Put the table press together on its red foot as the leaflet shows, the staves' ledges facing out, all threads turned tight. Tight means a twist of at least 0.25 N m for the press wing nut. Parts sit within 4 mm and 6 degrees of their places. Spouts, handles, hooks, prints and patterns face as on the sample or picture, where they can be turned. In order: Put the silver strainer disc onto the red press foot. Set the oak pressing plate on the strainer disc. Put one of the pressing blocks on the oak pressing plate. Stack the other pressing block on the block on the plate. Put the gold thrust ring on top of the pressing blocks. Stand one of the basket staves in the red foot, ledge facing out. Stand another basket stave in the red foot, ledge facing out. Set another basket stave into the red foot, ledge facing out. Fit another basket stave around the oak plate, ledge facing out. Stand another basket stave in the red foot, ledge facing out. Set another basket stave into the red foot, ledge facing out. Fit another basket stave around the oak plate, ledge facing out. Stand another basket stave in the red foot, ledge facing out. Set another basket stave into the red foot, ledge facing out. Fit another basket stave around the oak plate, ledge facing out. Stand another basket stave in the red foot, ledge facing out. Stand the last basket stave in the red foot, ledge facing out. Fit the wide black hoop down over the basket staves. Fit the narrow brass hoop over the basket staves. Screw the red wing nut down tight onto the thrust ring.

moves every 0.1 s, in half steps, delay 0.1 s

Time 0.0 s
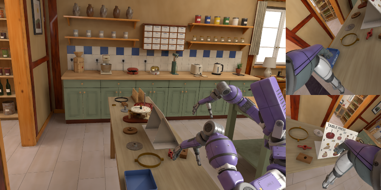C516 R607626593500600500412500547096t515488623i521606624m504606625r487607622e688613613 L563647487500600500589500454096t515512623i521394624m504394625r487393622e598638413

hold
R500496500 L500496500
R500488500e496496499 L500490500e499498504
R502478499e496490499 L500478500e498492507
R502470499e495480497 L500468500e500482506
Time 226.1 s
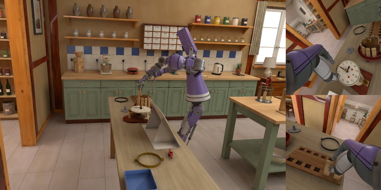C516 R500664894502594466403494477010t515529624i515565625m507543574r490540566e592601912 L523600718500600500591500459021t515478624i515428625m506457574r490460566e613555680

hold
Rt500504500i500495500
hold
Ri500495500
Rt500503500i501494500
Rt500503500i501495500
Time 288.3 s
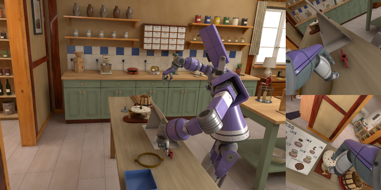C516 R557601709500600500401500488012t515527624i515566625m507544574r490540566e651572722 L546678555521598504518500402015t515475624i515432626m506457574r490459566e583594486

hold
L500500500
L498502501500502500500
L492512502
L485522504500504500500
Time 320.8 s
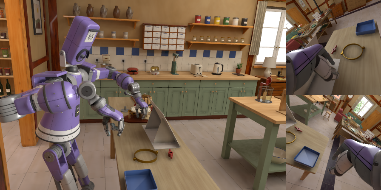C516 R477605464500600503600500506015t515525624i515568625m507544574r490540566e381572443 L505646615494600494424500564016t515475624i515432626m507456574r490460566e438579687

R532574562512520499500 L555568428508520492500
R531578564512520499500 L555566428508518492500
R529578567512520499500 L554564427507518490500
R529576567512520499500 L555562424507516490500e568534423
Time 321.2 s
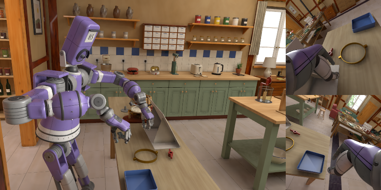C516 R484621478501599511600500491015t515525624i515568625m507544574r490540566e389573442 L516660600499600500433499574016t515475624i515432626m507456574r490460566e455588675

R527576567512522497500 L557560423507516490500
R525576566512522497500 L556554426506512490500
R523578573512524497500 L551556430506510490500
R523572575512526497500e575534514 L539548447504506493500
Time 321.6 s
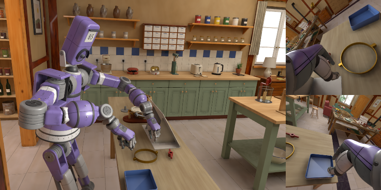C516 R489637492504598519597500476015t515525624i515568625m507544574r490540566e402577443 L528672584505600505441499581016t515475624i515432626m507456574r490460566e468595658

R522572577513526494500e579540523 L526536468503504495500
R519568576513526494500 L511520488
R515568581513528494500
R515562583510528493500 L500500500
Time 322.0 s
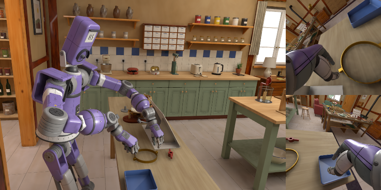C516 R494652509512596526591500459015t515525624i515568625m507544574r490540566e418586447 L533679578508599506443499582016t515475624i515432626m507456574r490460566e473600648

R514560585510530493500
R510560588512532492500e567576568
R507556590512532492500e559574577
R503550593510532491500e551578585
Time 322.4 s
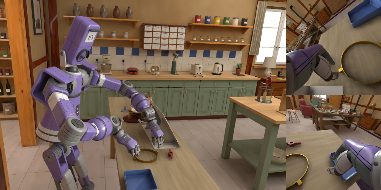C516 R497665527523593530580500440015t515525624i515568625m507544574r490540566e433601459 L533679578508599506443500582016t515475624i515432626m507456574r490460566e473600648

R502546595510532491500e544580596
R498544594510532491500e535576600
R497536584507530490500e523564595
R495532562506522492500e511546576
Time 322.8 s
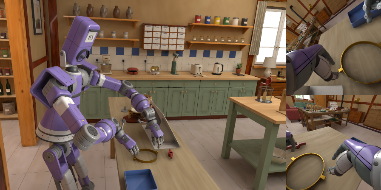C516 R498674546536588530564500423015t515525624i515568625m507544574r490540566e442618479 L533678578508599506443500582016t515475624i515432626m507456574r490460566e473600648

R495526541503514495500
R497514518501506498500
hold
R499502498
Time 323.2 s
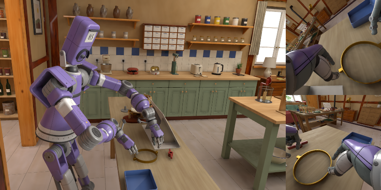C516 R497678554541587528556500417015t515525624i515568625m507544574r490540566e444625491 L533678578508599506443500582016t515475624i515432626m507456574r490460566e472600648

hold
R500502500 L500502500
R500512500500502500500 L502512499500502500500
R498526499500504500500 L501524498500504500500
R496538499500506500500 L501538496500504500500
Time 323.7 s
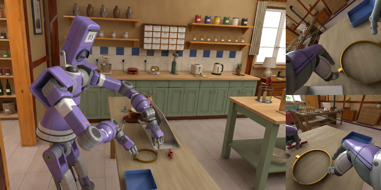C516 R497680554542587528556500417015t515525624i515568625m507544574r490540566e443625491 L533680578508599506444500583016t515475624i515432626m507456574r490460566e473601647

R496542499500506500500 L503542495499504498500
R498540501500504500500e494512514 L501540498
R500532500e498506509 L502532499
R500518500 L501518502
